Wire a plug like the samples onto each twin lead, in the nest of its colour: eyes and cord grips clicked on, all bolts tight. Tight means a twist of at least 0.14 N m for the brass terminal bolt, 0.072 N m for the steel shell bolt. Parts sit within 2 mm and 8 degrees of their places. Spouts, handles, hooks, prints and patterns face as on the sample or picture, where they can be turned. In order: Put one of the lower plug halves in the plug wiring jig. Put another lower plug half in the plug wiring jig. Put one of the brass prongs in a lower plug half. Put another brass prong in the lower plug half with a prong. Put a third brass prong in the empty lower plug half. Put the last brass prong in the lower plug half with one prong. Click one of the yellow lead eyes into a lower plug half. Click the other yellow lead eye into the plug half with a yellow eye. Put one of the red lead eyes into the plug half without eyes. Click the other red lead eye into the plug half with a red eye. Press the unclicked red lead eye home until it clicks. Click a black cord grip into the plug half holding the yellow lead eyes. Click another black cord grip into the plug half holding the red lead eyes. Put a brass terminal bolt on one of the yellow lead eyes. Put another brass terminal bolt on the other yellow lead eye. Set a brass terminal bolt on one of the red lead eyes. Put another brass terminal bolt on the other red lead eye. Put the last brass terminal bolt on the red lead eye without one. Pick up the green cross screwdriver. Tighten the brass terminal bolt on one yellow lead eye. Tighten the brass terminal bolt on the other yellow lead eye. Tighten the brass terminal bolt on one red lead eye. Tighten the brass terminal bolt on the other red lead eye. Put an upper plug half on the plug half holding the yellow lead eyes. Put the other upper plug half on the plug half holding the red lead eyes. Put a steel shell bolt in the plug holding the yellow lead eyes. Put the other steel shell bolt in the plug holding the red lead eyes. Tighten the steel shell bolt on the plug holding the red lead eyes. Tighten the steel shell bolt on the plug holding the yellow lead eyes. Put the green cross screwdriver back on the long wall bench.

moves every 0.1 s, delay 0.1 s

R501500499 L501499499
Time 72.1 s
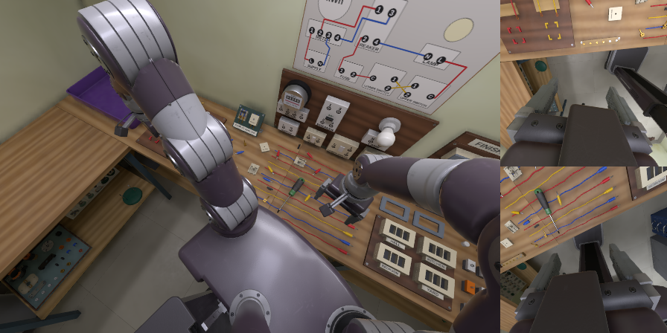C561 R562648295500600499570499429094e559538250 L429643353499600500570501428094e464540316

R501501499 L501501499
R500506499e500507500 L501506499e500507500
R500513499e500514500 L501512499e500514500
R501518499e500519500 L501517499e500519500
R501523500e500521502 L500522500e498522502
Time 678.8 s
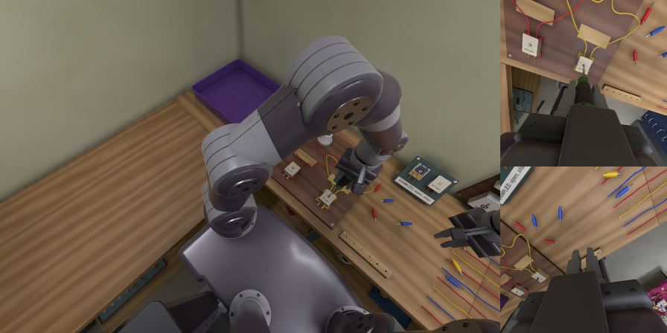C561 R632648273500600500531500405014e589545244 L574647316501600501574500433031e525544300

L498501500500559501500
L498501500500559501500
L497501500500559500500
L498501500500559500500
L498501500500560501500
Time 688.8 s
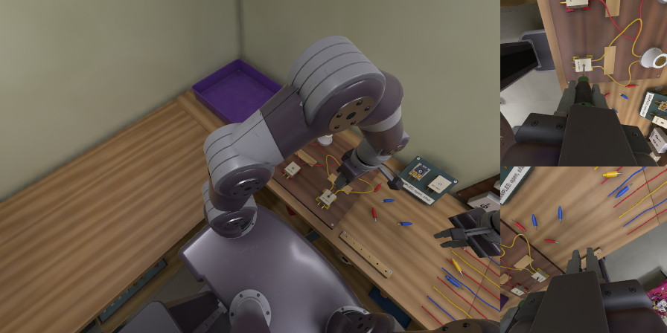C561 R632648273500600500531500405014e589545244 L574647316501600501593499538031e526544300

L498501499500560500500
L498501499500560500500
L498501500500559500500
L498501500500559500500
L498501500500560501500
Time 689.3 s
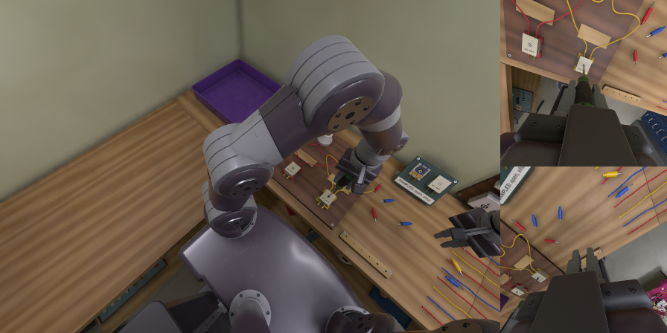C561 R632648273500600500531500405014e589545244 L574647316501600500574500433031e525544300

L498501500500559501500
L498501500500559500500
L497501500500560500500
L498501500500560500500
L498501500500560501500
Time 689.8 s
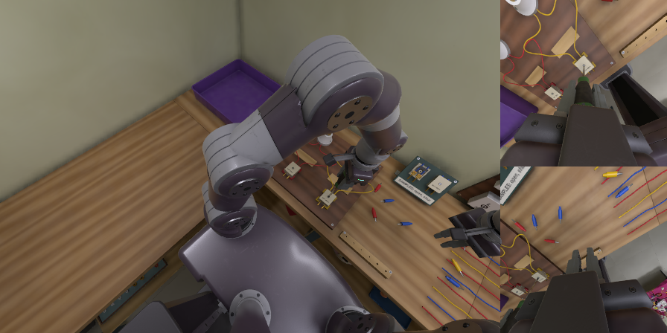C561 R632648273500600500531500405014e589545244 L574647317501600501472501404031e525544300

L499501500500559501500
L499501501500558500500
L499501501500559500500
L499501500500560500500
L499501500501559500500
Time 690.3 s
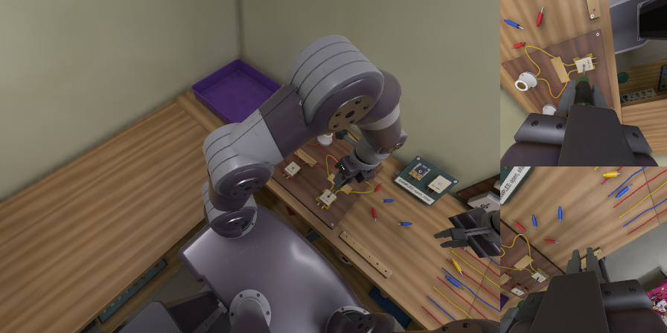C561 R632648273500600500531500405014e589545244 L574647317501600500402501482031e525544301

L499501500501559500500
L499501500501559500500
L499501500500555500500
L499501500500534500500
L499501500501513500500
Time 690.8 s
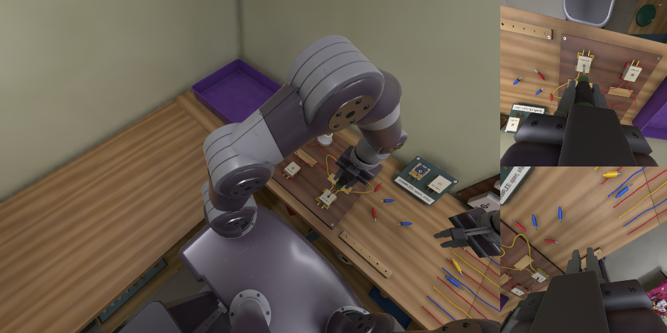C561 R632648273500600500531500405014e589545244 L574647317501600500434501575031e525544301

hold
hold
L499498500500496500500
L499495500500488500500
L498495500500470500500
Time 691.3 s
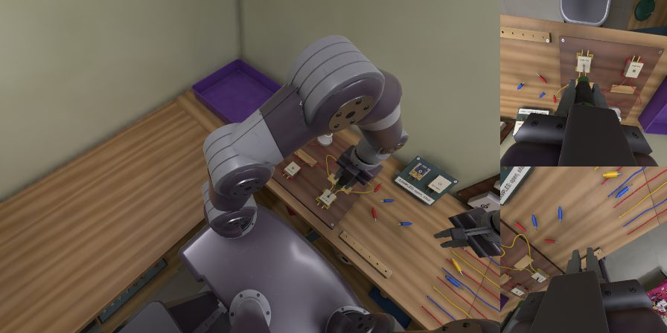C561 R632648273500600500531500405014e589545244 L574647317501600500434500575031e525544300

L497497500500453500500
L498498500500445500500
L498499499500443500500
L498499499500443500500
L498499499500443500500
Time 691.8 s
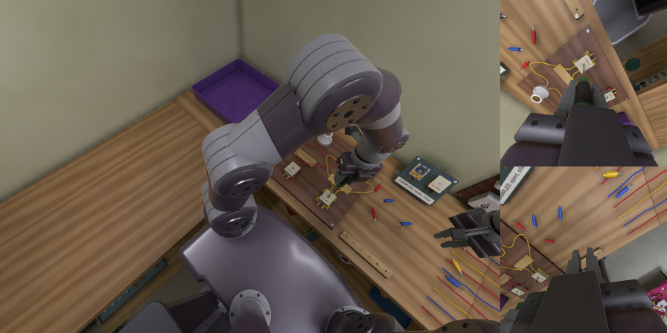C561 R632648273500600500531500405014e589545244 L574646317501600501400501492031e524543300

L498499499500443500500
L498499499499443500500
L499499499499442500500
L499499499500443500500
L499499499500443500500
